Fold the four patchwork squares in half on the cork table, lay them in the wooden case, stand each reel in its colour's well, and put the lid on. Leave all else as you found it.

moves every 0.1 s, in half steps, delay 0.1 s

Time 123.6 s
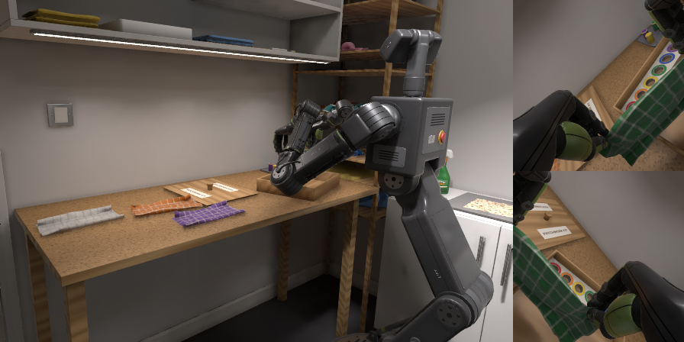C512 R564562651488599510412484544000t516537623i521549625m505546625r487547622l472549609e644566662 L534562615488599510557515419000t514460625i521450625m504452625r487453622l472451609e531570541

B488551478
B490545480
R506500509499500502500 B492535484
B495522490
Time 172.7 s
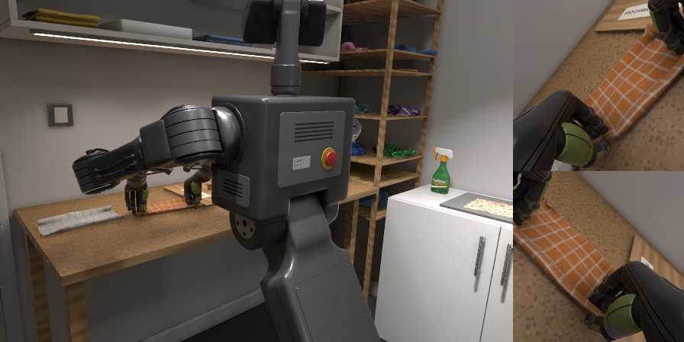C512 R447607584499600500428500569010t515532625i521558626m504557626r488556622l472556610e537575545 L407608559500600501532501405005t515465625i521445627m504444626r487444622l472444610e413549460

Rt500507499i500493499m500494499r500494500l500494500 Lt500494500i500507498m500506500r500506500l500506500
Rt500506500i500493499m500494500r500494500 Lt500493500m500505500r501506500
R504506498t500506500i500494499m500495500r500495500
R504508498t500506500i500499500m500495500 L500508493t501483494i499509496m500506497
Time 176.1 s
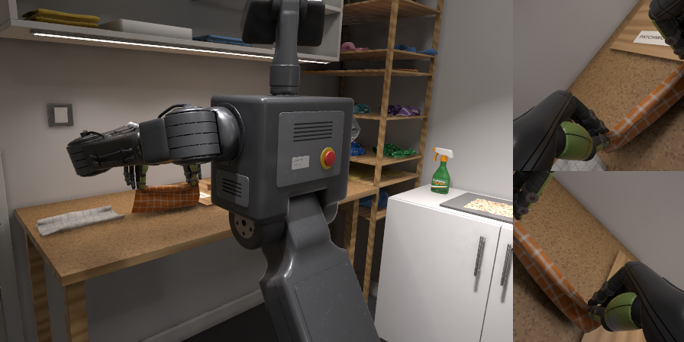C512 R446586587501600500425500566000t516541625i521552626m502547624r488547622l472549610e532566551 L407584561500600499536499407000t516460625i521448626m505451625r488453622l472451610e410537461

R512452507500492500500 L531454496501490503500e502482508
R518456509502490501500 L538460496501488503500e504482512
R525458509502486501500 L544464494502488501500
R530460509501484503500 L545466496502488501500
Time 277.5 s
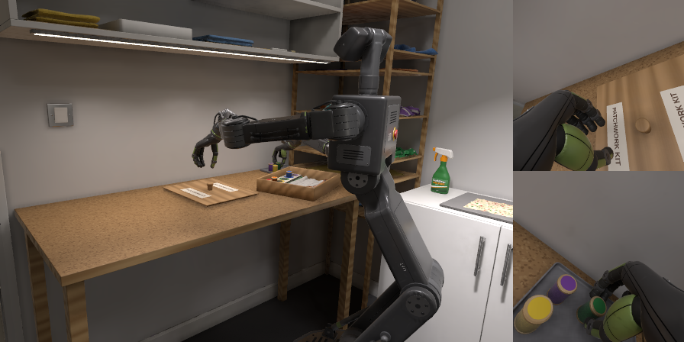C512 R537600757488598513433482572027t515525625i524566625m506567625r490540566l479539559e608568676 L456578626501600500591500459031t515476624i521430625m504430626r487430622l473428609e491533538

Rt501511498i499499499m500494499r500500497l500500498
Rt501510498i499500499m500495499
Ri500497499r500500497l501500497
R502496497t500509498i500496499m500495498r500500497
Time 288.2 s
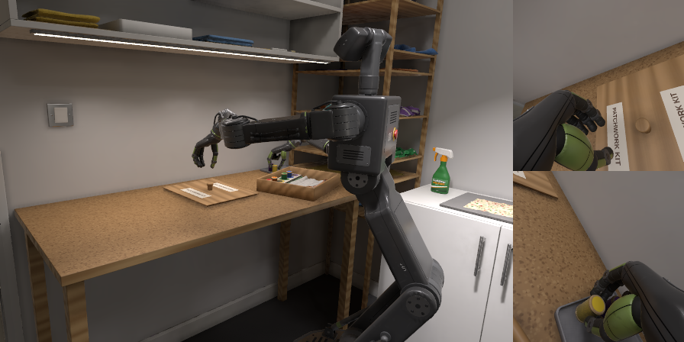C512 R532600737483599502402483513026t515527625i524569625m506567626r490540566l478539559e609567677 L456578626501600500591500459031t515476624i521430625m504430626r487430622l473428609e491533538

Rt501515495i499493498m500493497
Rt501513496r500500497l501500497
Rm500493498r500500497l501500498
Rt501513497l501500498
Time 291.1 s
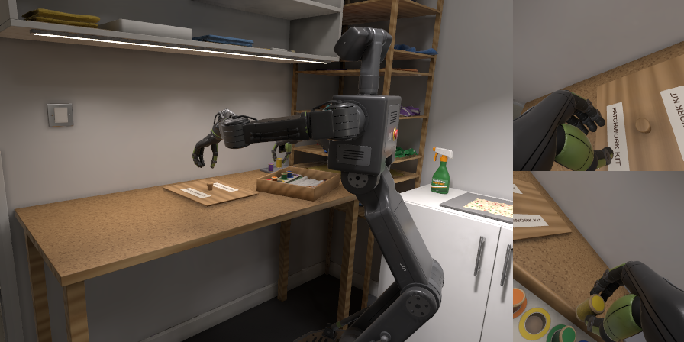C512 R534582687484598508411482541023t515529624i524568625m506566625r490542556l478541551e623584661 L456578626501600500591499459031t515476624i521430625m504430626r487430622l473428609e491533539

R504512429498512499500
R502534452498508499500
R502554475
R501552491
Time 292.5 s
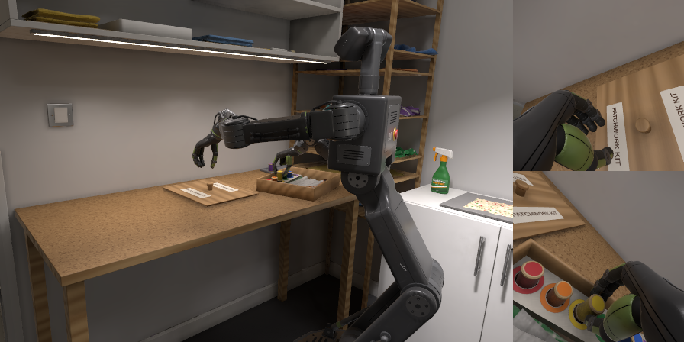C512 R535595674485599508414483548023t515529624i524568625m506566625r490542556l478541551e628591649 L456578626501600500591500459031t515476624i521430625m504430626r487430622l473428609e491533539

R501504498
R502506497
R502506497
R501506498
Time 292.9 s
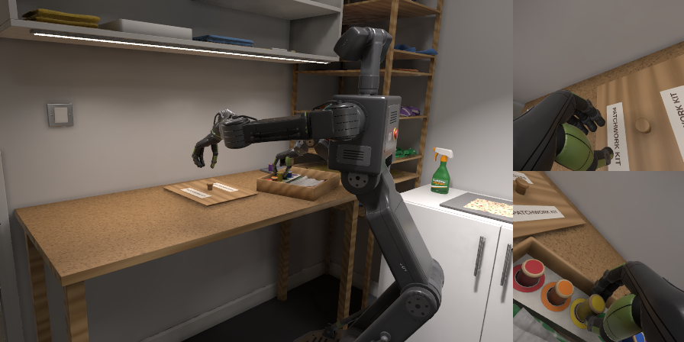C512 R535596674485598508414483548023t515529624i524568625m506566625r490542556l478541551e628591649 L456578626501600500591500459031t515476624i521430625m504430626r487430622l473428609e491533539

R501506498
R501504498
hold
hold
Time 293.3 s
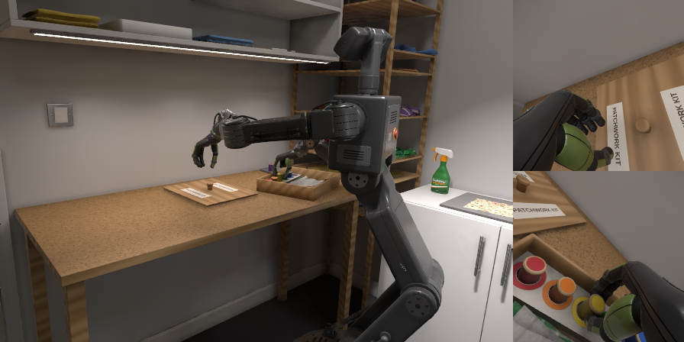C512 R535598674485598508414483548023t515529624i524568625m506566625r490542556l478541551e629591648 L456578625501600500591500459031t515476624i521430625m504430626r487430622l473428609e491533539

hold
hold
R501498498
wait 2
Rt500507499i499497500m500497499
R504498498t500499500i500499500m500499500
R504496498t500498500i500502500m500502500
R504494498t500496500i500504500m500504500
R502492497i500504500
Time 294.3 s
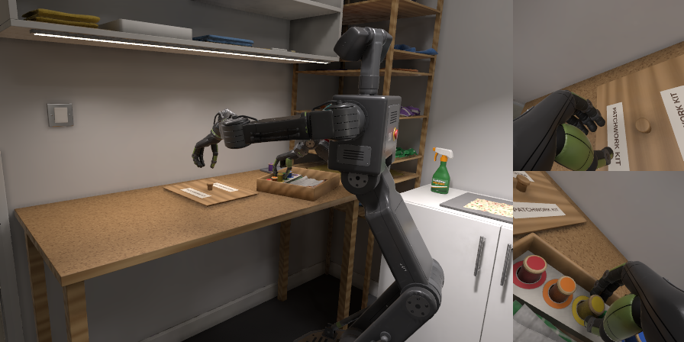C512 R535598674485599508414483548026t515527625i524568625m506567625r490542556l478541551e629591648 L455578625501600500591499459031t515476624i521430625m504430626r487430622l473428609e491533539

R502488497t500497500m500503500r500500501
R501484498i500499500r500500503l500499503
R501480498r500499504
R499476497r500498507l501498506
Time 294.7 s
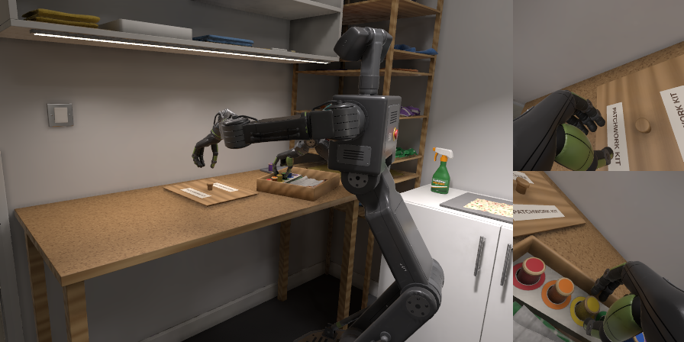C512 R535596674485598508414483548033t515524625i524572625m506571625r490542557l478541551e629591649 L456578626501600500591500459031t515476624i521430625m504430626r487430622l473428609e491533539

R500472496t500499500l501499503
R502472497r500499504l500500502
R501476498r500500502l500500502
R501486498r500500502
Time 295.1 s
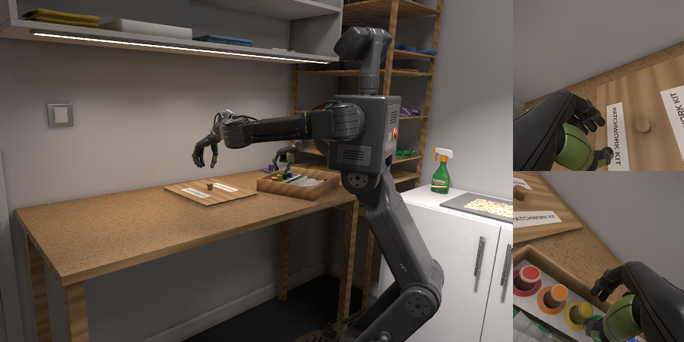C512 R535591674485598508414483548033t515523625i524570625m506571625r490540564l479540556e626590651 L455578626501600500591500459031t515476624i521430625m504430626r487430622l473428609e491533539

hold
Rl500500502
hold
R500498500t500496500i500504500m500504500
R498496518500502500500
R497496538502504501500
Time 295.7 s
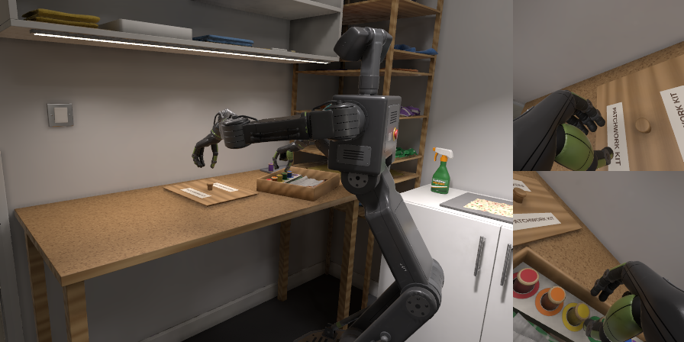C512 R535589674485599508414483548034t515522625i524571625m506571625r490540566l478539559e625590652 L456578625501600500591500459031t515476624i521430625m504430626r487430622l473428609e491533539

R496496559502506501500
R492494576500508500500e482488522
R492494580500508500500
R491494582502510501500
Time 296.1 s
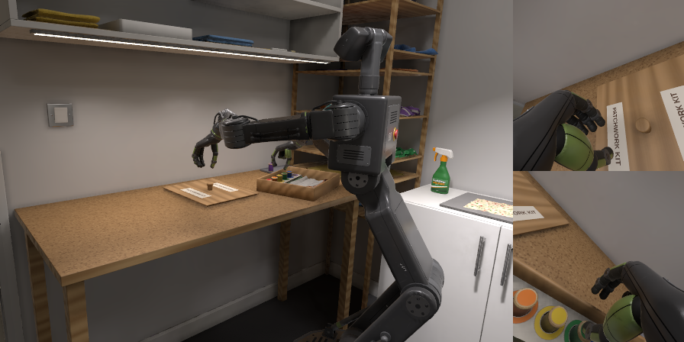C512 R534589687485598509416483552041t515519625i524574625m506575625r490540566l478539559e623588656 L456578625500600500591500459031t515476624i521430625m504430626r487430622l473428609e491533539

R492494580502510501500
R492494580500508500500
R492494580500508500500
R492494580502510501500
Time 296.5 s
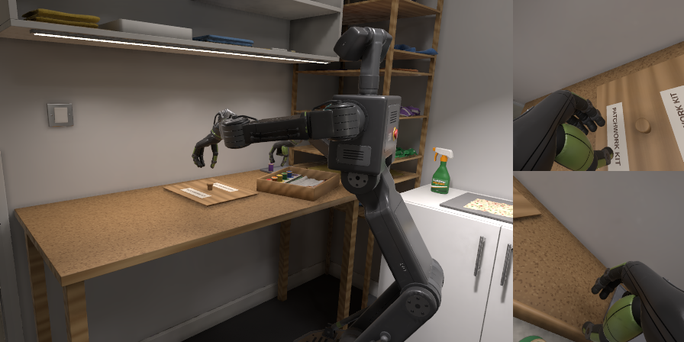C512 R532588706486599510420483557041t515519625i524574625m506575625r490540566l478539559e619583662 L456578626500600500591500459031t515476624i521430625m504430626r487430622l473428609e491533539

R494494581502510501500
R493494578503508499500
R493494578503508499500
R490494579502510501500
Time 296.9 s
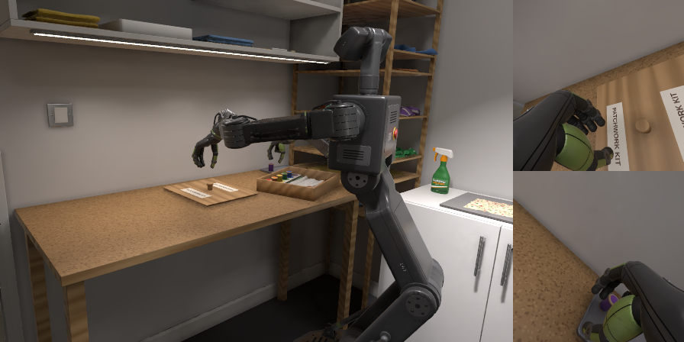C512 R530587724487599511424483563041t515519625i524574625m506575625r490540566l478539559e613578668 L456578626500600500591500459031t515476624i521430625m504430626r487430622l473428609e491533539

R490496579502510501500
R491504575502508501500
R490532553500506500500
R490556531
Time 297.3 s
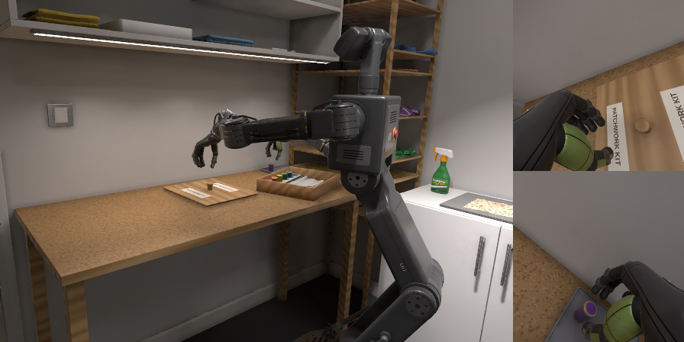C512 R528588743487598512428482568041t515519625i524574625m506575625r490540566l478539559e606570674 L456578626500600500591500459031t515476624i521430625m504430626r487430622l473428609e491533538

R491556514
R495540504
R499520497
R500504496
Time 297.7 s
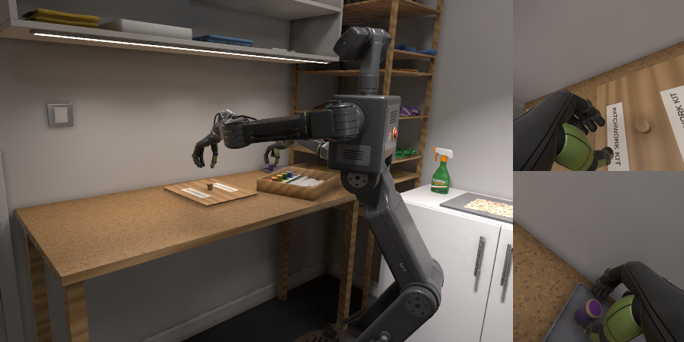C512 R526599748487599512429483569041t515519625i524574625m506575625r490540566l478539559e603570673 L456578626501600500591500459031t515476624i521430625m504430626r487430622l473428609e491533538

hold
hold
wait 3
R502494497
hold
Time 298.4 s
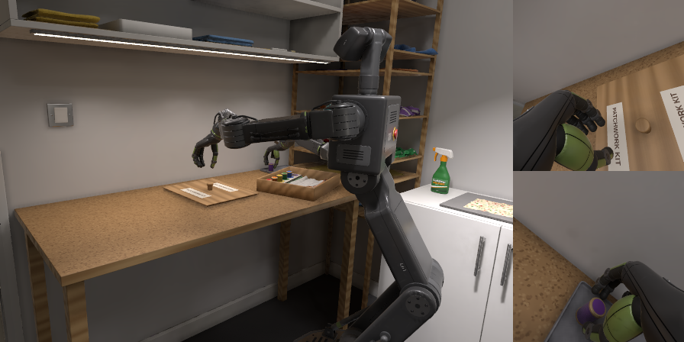C512 R526600748487598512429483569041t515519625i524574625m506575625r490540566l478539559e603570673 L455578626501600500591500459031t515476624i521430625m504430626r487430622l473428609e491533538

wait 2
R502498497t500507500i500495500m500495500
R504500498
Ri500495500m500495500
Rt500505500i500495500m500495500
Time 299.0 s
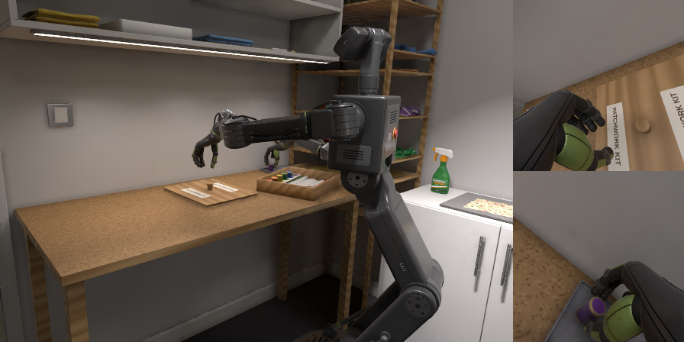C512 R526600748487598512429483569033t515523625i524571625m506571625r490540566l478539559e603570673 L456578626501600500591500459031t515476624i521430625m504430626r487430622l473428609e491533538

Rt500505500i500495500m500495500
Rt500505500i500495500m500495500
Rt500503499i499498499m500499499
Rt501509498i499497499m500497499r500501499l501500499
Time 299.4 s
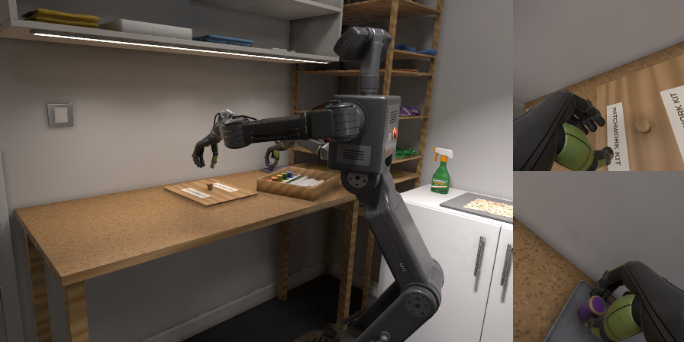C512 R526600748487598512429483569025t515527625i524567626m506567626r490540566l478539559e603570673 L456578626501600500591500459031t515476624i521430625m504430626r487430622l473428609e491533538

Rt502514495i499495498m500495497r500500497l501500497
Rt502515496i499493499m500494498
Rt501515496i499492498m500493498r500500497
Rr500500497l500500498
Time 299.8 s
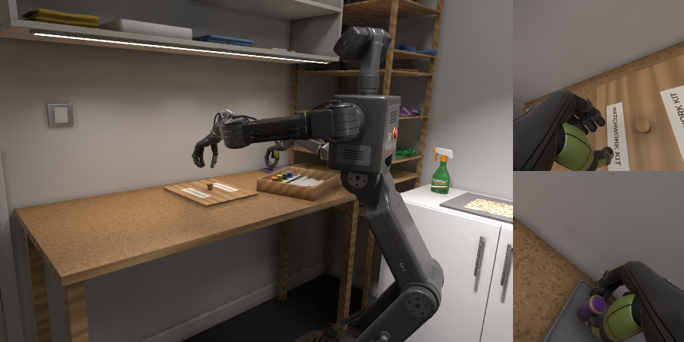C512 R526600748487598512429483569023t515528624i524567625m507567625r491540563l479539557e603570673 L456578626501600500591500459031t515476624i521430625m504430626r487430622l473428609e491533538

Rl500500498
Rr499500497l500501498
Rr499500497l501501498
hold
Rr500501498l500501498
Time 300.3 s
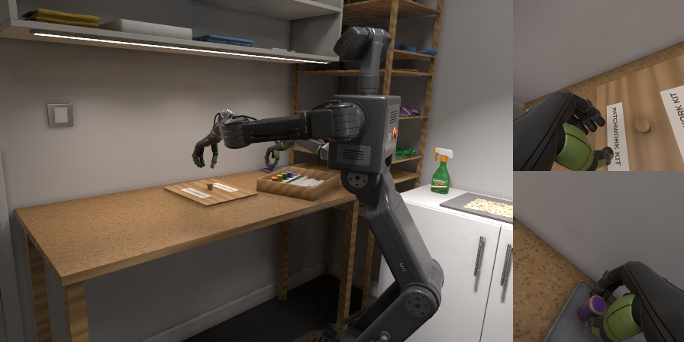C512 R526600748487598512429483569023t515528624i524566625m507566625r490540559l479540554e603570673 L456578626501600500591500459031t515476624i521430625m504430626r487430622l473428609e491533538

hold
R501494498
R501478498r500501499l500501498
R502460497
R502440497
R504428493r500501499
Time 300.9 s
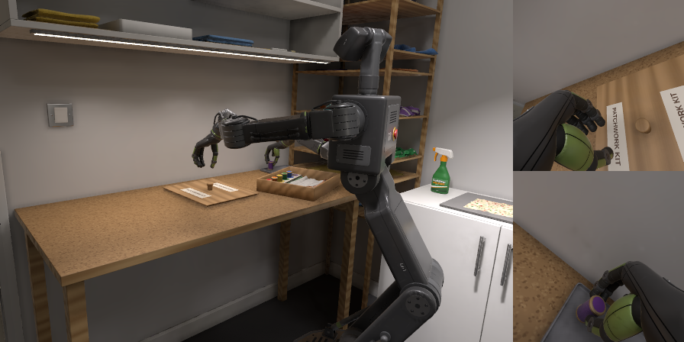C512 R526596748487598512429483569023t515528624i524566625m507566625r490541557l478542551e603569674 L455578626501600500591499459031t515476624i521430625m504430626r487430622l473428609e491533538

R513434480500498500500
R524450463500496500500
R536472447500494500500
R543490440500492500500
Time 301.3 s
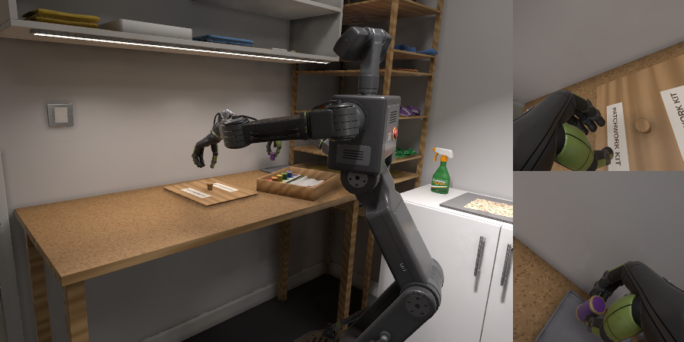C512 R529583744487598512428482567023t515528624i524566625m507566625r490542556l478542550e606568675 L455578626501600500591499459031t515476624i521430625m504430626r487430622l473428609e491533538

R545498436500492500500
R545498436500492500500
R543498435500492500500
R543500435498492499500
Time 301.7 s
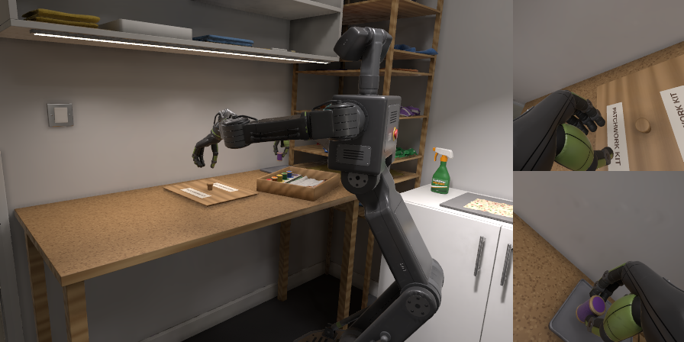C512 R538582731486598512425482563023t515528624i524566625m507566625r490542556l478542550e618575671 L456578626501600500591500459031t515476624i521430625m504430626r487430622l473428609e491533538

R543500435498492499500e545522474
R545498436500492500500e544522471
R545502436500492500500
R543510440498492499500
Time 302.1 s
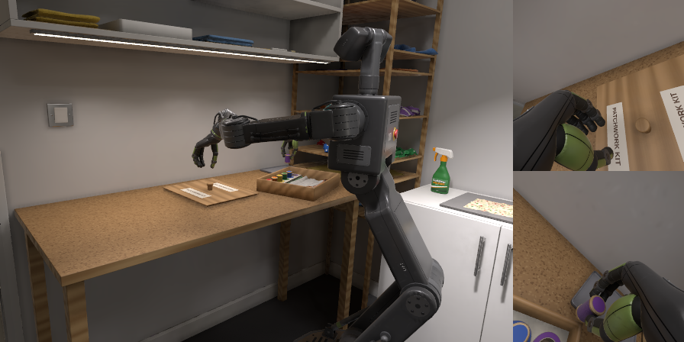C512 R548582717485598511421482558023t515528624i524566625m507566625r490542556l478542550e630580665 L456578626501600500591499459031t515476624i521430625m504430626r487430622l473428609e491533538

R529534457
R514556478
R504554490
R500538496
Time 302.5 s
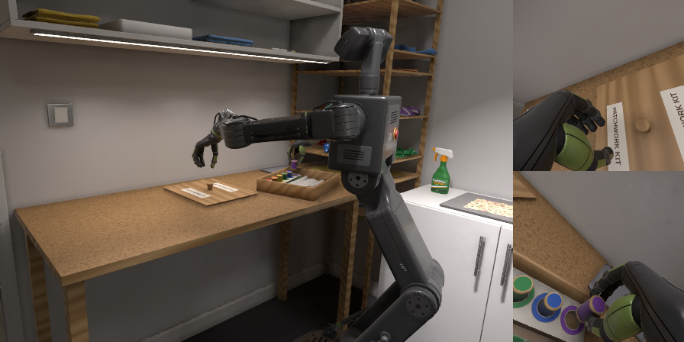C512 R554590708485598510419482556023t515528624i524566625m507566625r490542556l478542550e638584657 L456578625500600500591500459031t515476624i521430625m504430626r487430622l473428609e491533539

R501518498
hold
hold
hold
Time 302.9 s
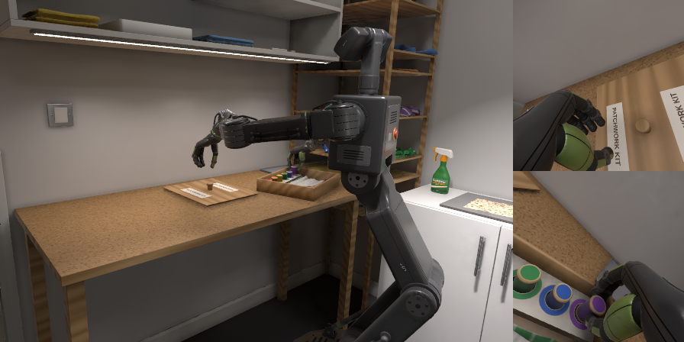C512 R554595708485598510419482556023t515528624i524566625m507566625r490542556l478542550e639586654 L456578626501600500591500459031t515476624i521430625m504430626r487430622l473428609e491533539

hold
R498496499
hold
R499498497
R502500497
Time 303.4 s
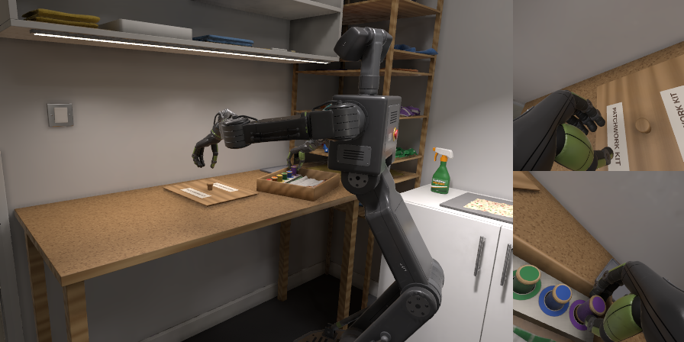C512 R554595708485598510419482556023t515528624i524566625m507566625r490542556l478542550e639586655 L456578626501600500591500459031t515476624i521430625m504430626r487430622l473428609e491533539

R502504497
R501504498
R499506497
R499506497
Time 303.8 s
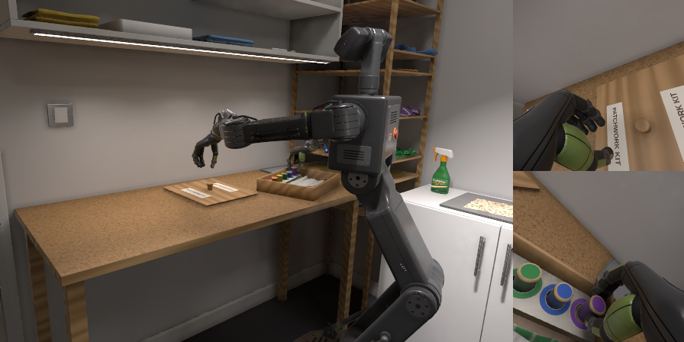C512 R554596708485598510419482556023t515528624i524566625m507566625r490542556l478542550e639586654 L456578626500600500591500459031t515476624i521430625m504430626r487430622l473428609e491533539

R501506498
hold
R502500497
hold
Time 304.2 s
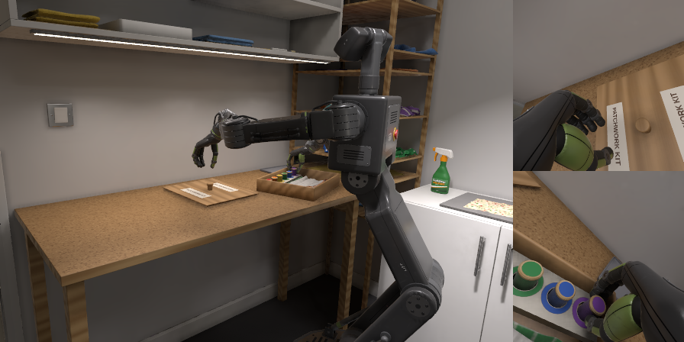C512 R554598708485598510419482556023t515528624i524566625m507566625r490542556l478542550e639586653 L456578625500600500591500459031t515476624i521430625m504430626r487430622l473428609e491533539

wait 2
R502496497t500507498i499496499m500496499
Rt500501500i500500501m500500501
R502494497t500498500i500502500m500502500
R503492495t500496500i500504500m500504500
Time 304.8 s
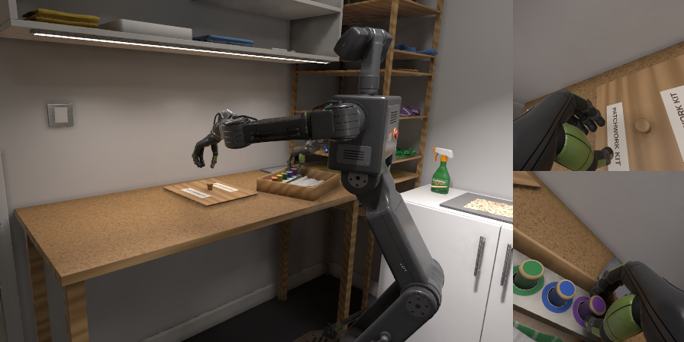C512 R554598708485598510419482556024t515527624i524567626m507567626r490542556l478542550e640586653 L456578626501600500591499459031t515476624i521430625m504430626r487430622l473428609e491533539

R502490497
R501488498t500497500r500500501
R501484498r500500503l500498504
R502480497r500499504l501497504
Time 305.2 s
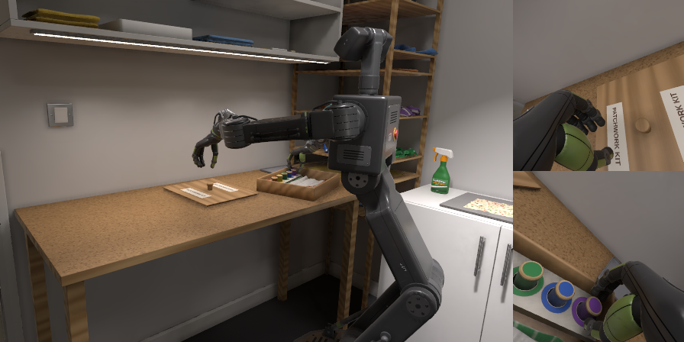C512 R554597707485598510419482556032t515524624i524571626m507571626r490542556l478542550e640586654 L456578626500600500591500459031t515476624i521430625m504430626r487430622l473428609e491533539

R500476496r500498507l500499504
R499472497l500500502
R501472498r500499505l500500502
R501476498
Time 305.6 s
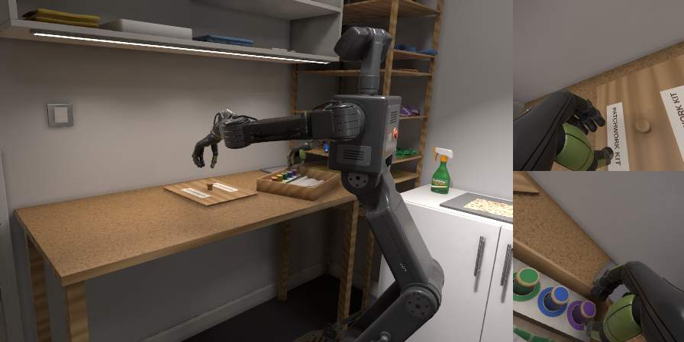C512 R554592707485598510419482556033t515523624i524571626m507571626r490540563l478540555e639585656 L456578626501600500591500459031t515476624i521430625m504430626r487430622l473428609e491533539

R499484497l500500502
Rr500500501l500500502
hold
Rl500500502
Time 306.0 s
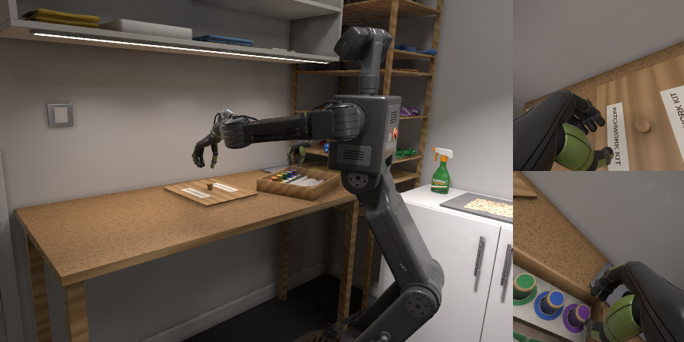C512 R554589707485598510419482556033t515523624i524571626m507571626r490540566l478540557e638584658 L456578626501600500591500459031t515476624i521430625m504430626r487430622l473428609e491533539

Rl501499502
Lt500504501i500495501m500498500r500501499
Lt500515502i501483502m501489501r501512493l501506499
Lt500527500i502475501m502476501r502526476l504522490
Lt500531498i502470498m502471500r502529456l506532472
Lt500523497m502474499r503518457l506527458
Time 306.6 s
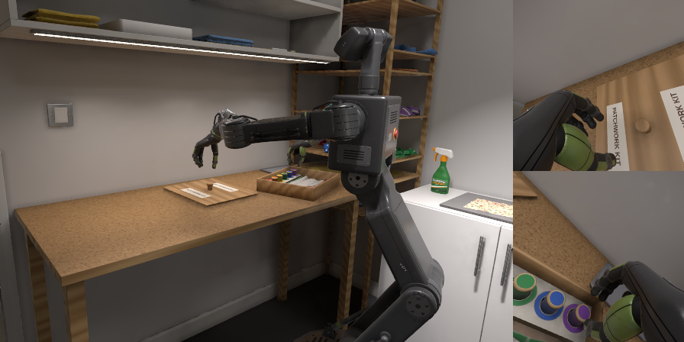C512 R554589707485598510419482556033t515523624i524571626m507571626r490540566l479539560e638584657 L456578626501600500591500459057t515489626i522415627m504419627r487443613l474435607e491533539

Lm501485498r501504469l503512462
Lr500499487l500502478
Ll500499492
R502494497 L501498498t500495501i500506500m500506500r500500498l500499497
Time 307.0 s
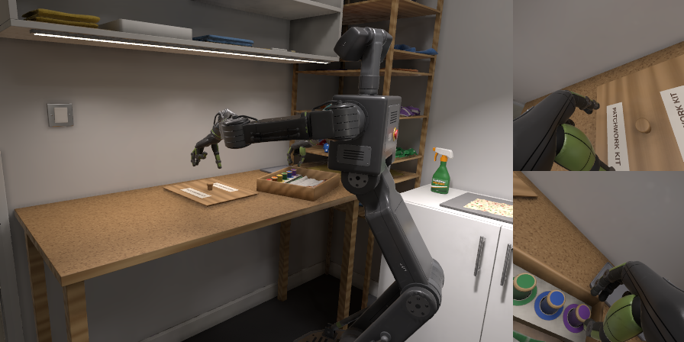C512 R554589707485598510419482556033t515523624i524571626m507571626r490540566l479539560e638584657 L456578626500600500591500459096t515512623i523396625m506394625r490460568l479462562e491533539

R505486492 L501502503t500489501i500512500m500512500
R507478488 L502508508t500486501i500512500m500512500
R512468481 L503514514t500487500i501511500m500512500
R515460476 L502516515t500488500i500513500m500512500
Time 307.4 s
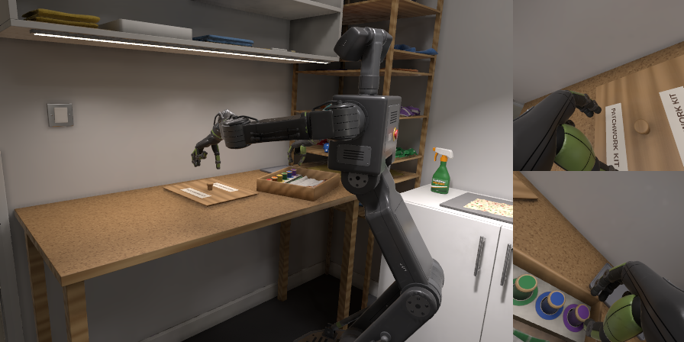C512 R555587706485598510419482556033t515523624i524571626m507571626r490540566l479539560e639584658 L456579627501600500591499459081t515502624i523407625m506404625r490460566l479461559e491533540

R518464471501496498500 L503516518t500488500i500513500m500512500
R522470464501490498500 L503518518t500488500i500511500m500512500
R525478461500486500500 L503518518t500496500i500505500m500505500
R524484458500482500500 L503518518t500497500i500503500m500505500
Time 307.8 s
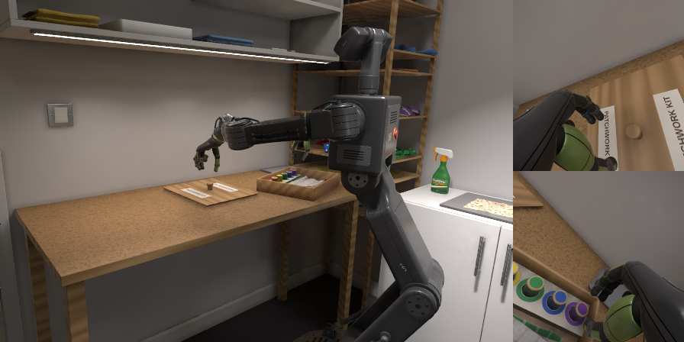C512 R559580700486598510417482553033t515523624i524571626m507571626r490540566l479539560e642582659 L456583631501600500591499459053t515487624i523421625m506418625r490460566l479461559e493535545

R525488457500480500500 L503516518t500502500i500501500m500501500
R528492456500482500500e519504481 L501518517t501493499i500504499m500504499r500500499
R528492456498482499500 L501520517t500497500i501500500m500502500r499500500
R525492457498482499500 L501522513t501491499i500504500m500504499r500500499l500500499
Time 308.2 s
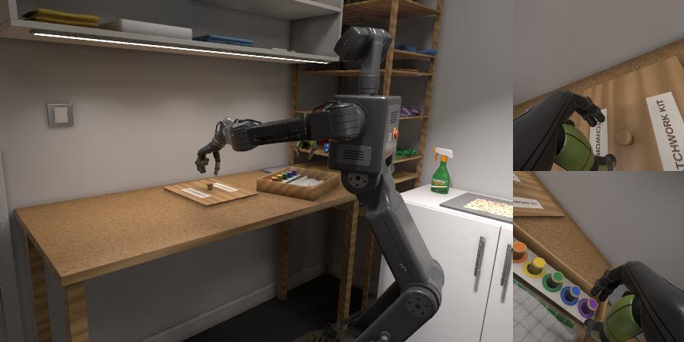C512 R565577691484598508410482541033t515523624i524571626m507571626r490540566l479539560e647582655 L456588636501600500591499459047t515485624i524425625m506422625r490460566l479461559e496537550

R525492457500482500500 L502524508t500501500i500498500m500500501r500500501l501500500
R524492458500482500500 L501524506i500499500r501500500
R519492467500486500500 L502518501501500503500l500500501
R514494478500492500500 L499512497
